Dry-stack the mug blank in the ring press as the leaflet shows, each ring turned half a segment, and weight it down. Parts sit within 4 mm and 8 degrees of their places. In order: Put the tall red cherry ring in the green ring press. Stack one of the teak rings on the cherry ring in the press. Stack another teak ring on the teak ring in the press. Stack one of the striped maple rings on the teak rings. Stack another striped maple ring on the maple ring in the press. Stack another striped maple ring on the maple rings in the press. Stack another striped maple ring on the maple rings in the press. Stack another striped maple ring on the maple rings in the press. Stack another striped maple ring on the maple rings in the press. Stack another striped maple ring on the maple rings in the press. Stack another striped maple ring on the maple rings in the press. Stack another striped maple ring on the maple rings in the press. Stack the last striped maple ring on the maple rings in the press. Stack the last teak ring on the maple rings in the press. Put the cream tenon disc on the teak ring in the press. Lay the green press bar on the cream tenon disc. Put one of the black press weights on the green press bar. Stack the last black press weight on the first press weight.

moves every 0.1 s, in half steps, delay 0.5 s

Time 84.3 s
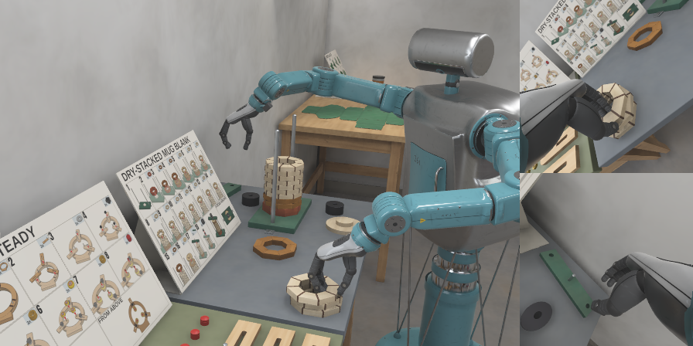C518 R486618682500600500402500518041t515519625i521575625m504575625e557573735 L545650517500600500596500472018t515471624i521438625m505437625e638592514

L508464582
L508460595t502477492i500517494
L510458603
L509456604t502478492i499515495m501508497e486482502
L509458604i499515495e476482505
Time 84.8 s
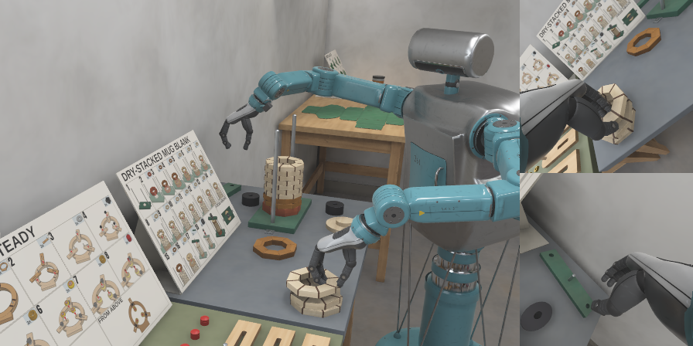C518 R486618682500600500402500518041t515519625i521575625m504575625e557573735 L545646522500600500596500472018t515470624i521437625m503437625e638591513

L509458604t501479493e468484508
L509458604
L507456604
L508458602
L508458602
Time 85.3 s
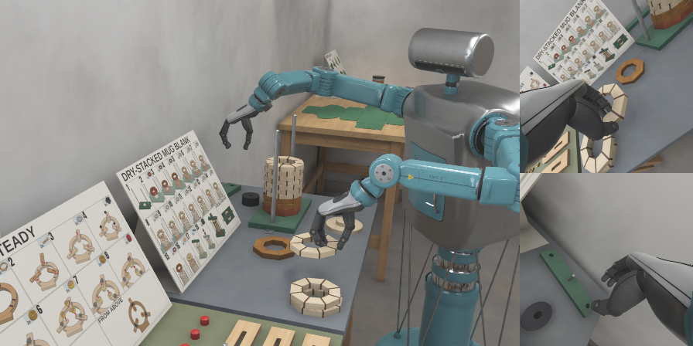C518 R486618682500600500402500518041t515519625i521575625m504575625e557573735 L547637545499600499596500472018t515471624i521437625m504437625e638587513

L507456604e434476532
L506458605e427470542
L502460606e426466548
L497460606t502480493i499514495m500508497
L491464605
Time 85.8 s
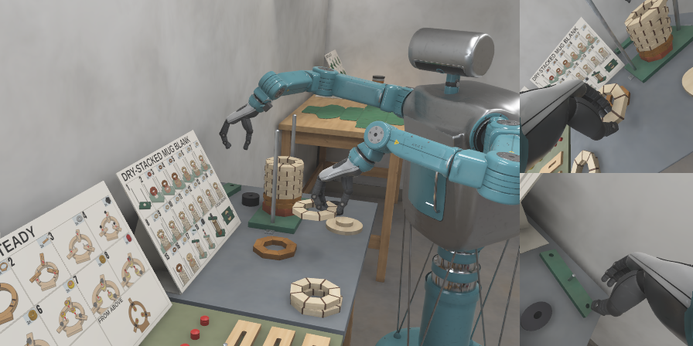C518 R486618682500600500402500518041t515519625i521575625m504575625e557573735 L549624575500600500596500472018t515471624i521438625m504437625e626583517

L485468605
L476472605
L464478602
L451490596e447484590
L443498589502500501500e456488590
